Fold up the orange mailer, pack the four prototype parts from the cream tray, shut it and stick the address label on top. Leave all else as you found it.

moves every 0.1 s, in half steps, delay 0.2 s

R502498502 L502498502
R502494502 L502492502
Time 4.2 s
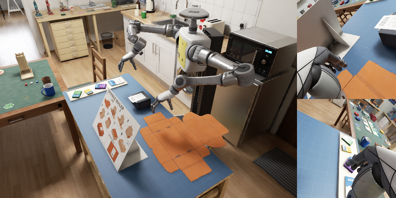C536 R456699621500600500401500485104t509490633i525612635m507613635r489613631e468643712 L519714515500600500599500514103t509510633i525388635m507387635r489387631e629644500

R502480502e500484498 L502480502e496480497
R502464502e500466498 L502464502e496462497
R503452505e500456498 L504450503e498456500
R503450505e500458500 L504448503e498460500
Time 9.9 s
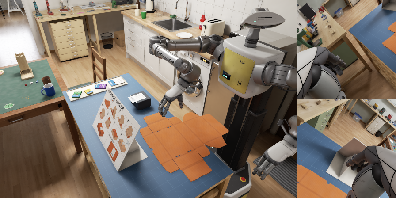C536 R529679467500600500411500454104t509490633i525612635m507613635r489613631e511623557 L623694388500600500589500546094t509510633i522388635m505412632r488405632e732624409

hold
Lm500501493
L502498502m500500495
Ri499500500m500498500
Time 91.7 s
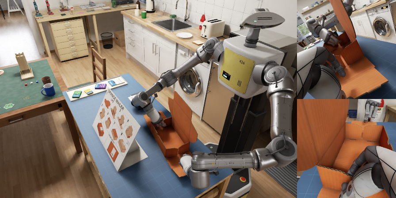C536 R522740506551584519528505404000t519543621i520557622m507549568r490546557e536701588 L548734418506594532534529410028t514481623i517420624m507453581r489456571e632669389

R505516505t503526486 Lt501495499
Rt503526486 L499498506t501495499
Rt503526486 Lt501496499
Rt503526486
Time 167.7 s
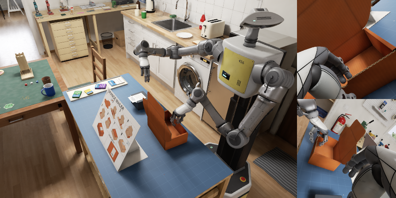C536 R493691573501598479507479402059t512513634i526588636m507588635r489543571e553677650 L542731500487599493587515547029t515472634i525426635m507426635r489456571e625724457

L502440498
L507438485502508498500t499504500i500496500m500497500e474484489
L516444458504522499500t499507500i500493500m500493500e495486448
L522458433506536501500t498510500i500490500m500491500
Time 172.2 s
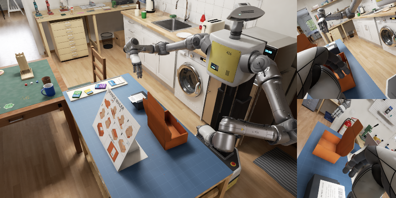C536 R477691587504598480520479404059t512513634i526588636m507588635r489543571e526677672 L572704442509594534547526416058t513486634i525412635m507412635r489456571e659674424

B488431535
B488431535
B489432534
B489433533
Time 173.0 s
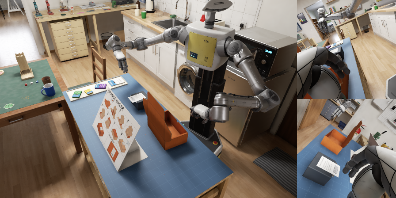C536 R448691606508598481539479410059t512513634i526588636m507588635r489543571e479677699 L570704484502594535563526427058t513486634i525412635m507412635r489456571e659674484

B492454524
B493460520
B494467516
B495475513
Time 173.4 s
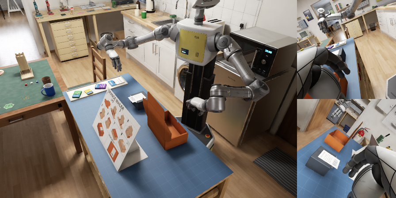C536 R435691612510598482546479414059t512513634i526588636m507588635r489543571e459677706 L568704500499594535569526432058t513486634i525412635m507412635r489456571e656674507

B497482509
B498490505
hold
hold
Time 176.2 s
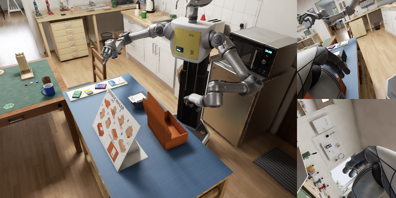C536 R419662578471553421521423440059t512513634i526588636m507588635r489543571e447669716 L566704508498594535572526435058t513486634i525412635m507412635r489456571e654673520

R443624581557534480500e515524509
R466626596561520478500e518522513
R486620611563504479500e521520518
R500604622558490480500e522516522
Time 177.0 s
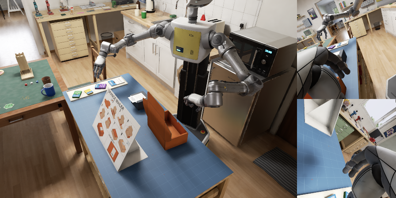C536 R398710619473596489488485402059t512513634i525588636m507588635r489543571e456677725 L566704508498594535572526436058t513486634i525412635m507412635r489456571e654673520

R553522579516458480500e517502519
R553512568509460481500e515500517
R548504560505462483500e512500514
R542498548501466486500e510500512
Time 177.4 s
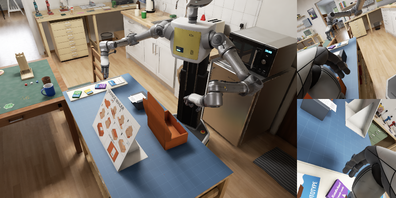C536 R409719639488599501517503401059t512513634i525588636m507588635r489543571e462679731 L566704508498594535572526436058t513486634i525412635m507412635r489456571e654674520

R536496539498472487500e508500510
R527494529498478489500
R519494520497486493500
R510496510499492496500
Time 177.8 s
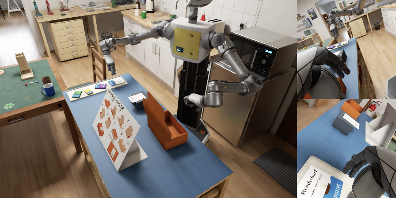C536 R419719650498600500542501409059t512513634i525588636m507588635r489543571e465679735 L566704508498594535572526435058t513486634i525412635m507412635r489456571e654674520

R505498505
hold
hold
hold
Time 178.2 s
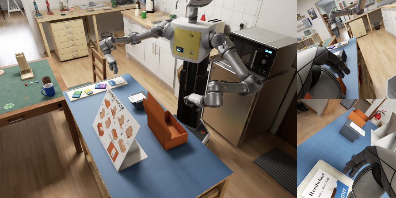C536 R421719652501600498548498412059t512513634i525588636m507588635r489543571e466678735 L566704508498594535572526435058t513486634i525412635m507412635r489456571e654674520

hold
Ri500501500
Rt499497500i500505500m500502500r500500501
Rt498490501i500512501m500508501r500498516
Rt497482500i499516501m500517501r498511543
Rt497481499i499515500m500520500r498544556
Rt498487498i499512498m500516499r497570540
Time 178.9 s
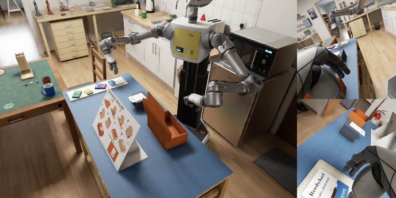C536 R421719653501600499548498412073t511506635i526597637m507594636r490541582e466678735 L566704508498594535572526435058t513486634i525412635m507412635r489456571e654674520

Rm500508499r500556515
Ri500503499r502526501
Rr502509499
R504506499r501503499
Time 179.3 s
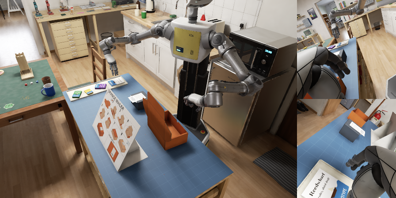C536 R421719653501600499548498412104t509490633i524612635m507612636r487608632e466678735 L566704508498594535572526435058t513486634i525412635m507412635r489456571e654674520

R516534491500496500500
R525562484500494500500
R521570485
R514566492500498502500
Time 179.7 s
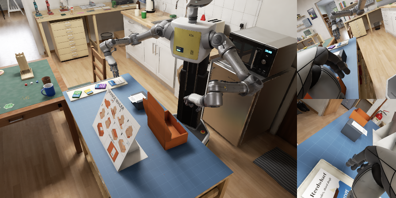C536 R423724651501600499550498413104t509490633i525612635m507613636r488612631e466680735 L566704508498594535572526435058t513486634i525412635m507412635r489456571e654674520

R507562497
R504552501t501504501i500497501m500498500r500497500
R502530500t501507501i500493501m500495500r500494500
R502510500t502510501i500490501m500491500r500491500
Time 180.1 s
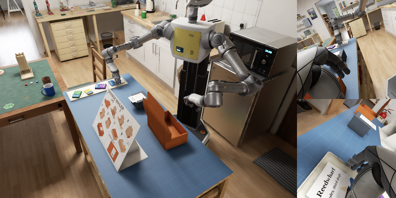C536 R425739649501600499551498414104t509490633i525612635m507613636r488612631e469687732 L566704508498594535572526435058t513486634i525412635m507412635r489456571e654674519

Rt502510500i500490500m500490500r500490500
R504500503t501505500i500495500m500496500r500496500
R502500502t499502501i500501500m500502500
Rt500510502i500498501m500501500
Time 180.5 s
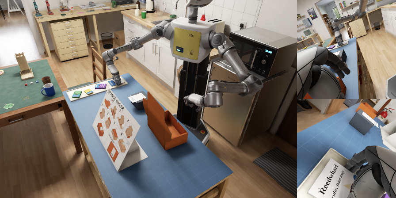C536 R426742649501600499551498414087t510499634i525602636m507603635r489601631e470689731 L566704508498594535572526435058t513486634i525412635m507412635r489456571e654674520

Rt500516501i500494501m500498500
R502496500t500514501i499492501
R502484500t499514500i499490501m500495500r500497500
R502466500t499513500i499489501m500494500r500495501
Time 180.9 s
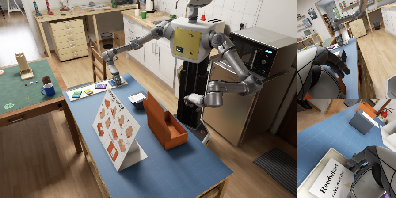C536 R425742649501600499551498414086t511502635i525604636m507605635r489603631e470689731 L566704508498594535572526435058t513486634i525412635m507412635r489456571e654674520

R502444500t499514500r500496501
R502434502t499515500i500489501
R502456502t500516500r500498500
Rt499516500i499490501
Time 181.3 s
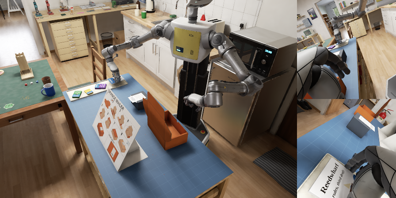C536 R425733649500600499551499414085t510501634i525603636m507603635r489599632e469686733 L566704508498594535572526435058t513486634i525412635m507412635r489456571e654674520

R502498500t499516501
Rt499516501
R505488497t499516501r500501500
R513454482t499516500
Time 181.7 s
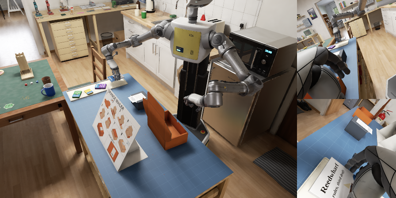C536 R425730649501600499551499414085t511502634i525603636m507603635r489597632e468683734 L566704508498594535572526435058t513486634i525412635m507412635r489456571e654674520

R527424464t499516500
R542426447t499516500r500499500e477490482
R555448433t499515500
R563472424t499515500
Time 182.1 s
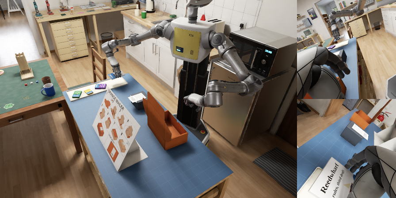C536 R429719644500600499551499414085t511502634i525603636m507603635r489598632e465681733 L566704508498594535572526435058t513486634i525412635m507412635r489456571e654674520

R565488420498502498500t499515501r500501500
R568496419t499516501
R568496419t499516501
R568496419t499516500r500499500e483536436
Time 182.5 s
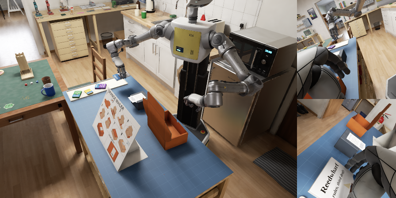C536 R443714626501600500550499414085t511502634i525603636m507603635r489597632e460682726 L566704508498594535572526435058t513486634i525412635m507412635r489456571e654674520

R570496417498502500500t499516500e487542428
R570496417t499516500e488540423
R568496419t499515500i499489501r500501500
R568498419496502499500t499515500
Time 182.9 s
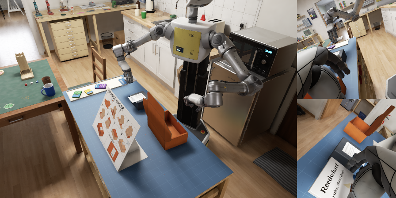C536 R457714608501600500549499413085t511502634i525603636m507603635r489597632e456689713 L566704508498594535572526435058t513486634i525412635m507412635r489456571e654673520

R570498419t499515501
R570496419t499516501r500499500e504538401
R568496419t499516501e511536396
R568498419498502502500t499516500e515530397
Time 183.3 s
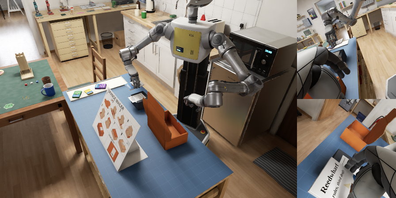C536 R472713590501600499549499413085t511501634i525602636m507603635r489598632e454696694 L566704508498594535572526435058t513486634i525412635m507412635r489456571e654673520

R568496419t499516500r500501500e519524396
R568496419498502500500t499516500e523522396
R566498418t499516500e526516399
R564498416t498516500r500499500e530510400
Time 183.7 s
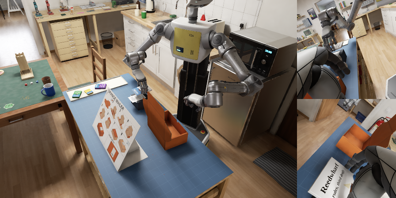C536 R487713571501600499548499412085t511502634i525603636m507603635r489597632e457703671 L566704508498594535572526435058t513486634i525412635m507412635r489456571e654673520

R560498415498502500500t498516501e534504402
R556498413t498516501e537500405
R553498410498502500500t498516501r500501500
R549500409t498516500
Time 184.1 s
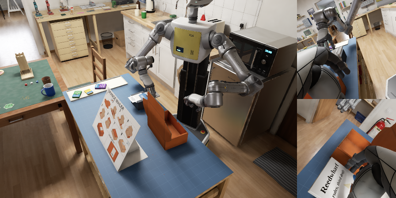C536 R500713552501600499546499411085t511501634i525602636m507603635r489597632e463705649 L566704508498594535572526435058t513486634i525412635m507412635r489456571e654673520

R545500409498502502500t498516500
R543500408498504502500t498516500r500499500
R543500406t498516500
R541502406496502499500t498516500
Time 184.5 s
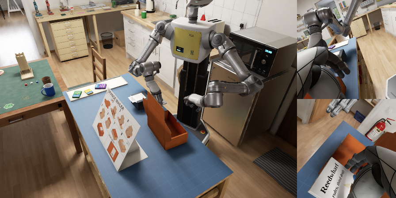C536 R511713531501600500545499411085t511502634i525603636m507603635r489598632e471702629 L566704508498594535572526435058t513486634i525412635m507412635r489456571e654673520

R540502404t498516500r500501500e520448424
R536504403t498516500e500422423
R527510407t498516500e505420428
R519532426t498516500r500499500e526456448
